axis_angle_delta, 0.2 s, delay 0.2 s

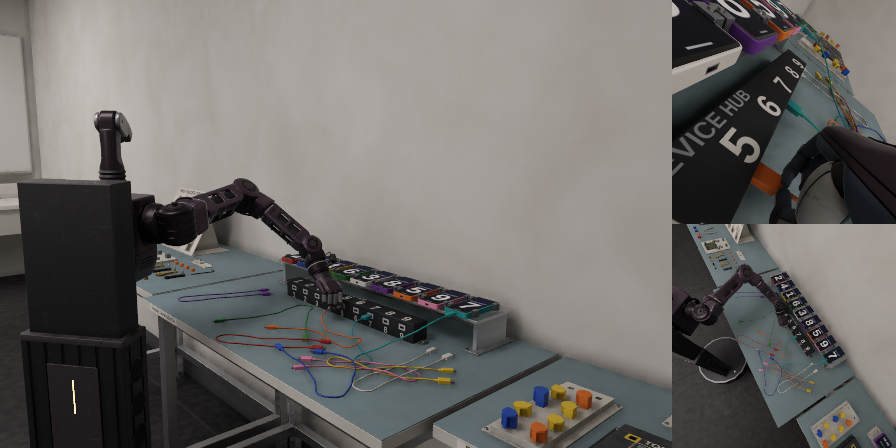R 329 -529 30, 5 -4 -100, -71 -70 0, 0, tips 12 32 90, 16 45 92, 6 37 53, -8 36 47, -18 35 43. Base. Camera -1273 -814 569, 97 17 -17, 17 -98 1

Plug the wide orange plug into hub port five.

position: 0.0 0.5 2.0; rotation: -0.07 0.22 0.97 2.3; gripper: 1.1; thumb: 0.3 -1.0 0.1; index: -0.1 1.1 0.0; middle: 0.0 -0.1 0.6; ring: 0.0 -0.2 0.8; little: 0.1 -0.2 0.6
base: 0.0 0.0 0.0
